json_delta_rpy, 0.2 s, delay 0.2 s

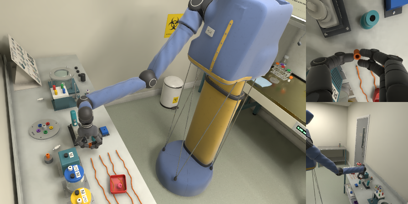R 901 -88 40, -5 3 -100, -91 42 6, 9, tips 0 -18 159, 15 15 160, -15 12 159. Base. Camera 1231 767 1137, -52 -58 -62, -81 57 14

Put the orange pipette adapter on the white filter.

{"arm": {"position": {"x": 2.3, "y": -4.6, "z": 12.8}, "rotation": {"roll": 0.0, "pitch": -0.1, "yaw": -21.6}, "grip": 0.04}}
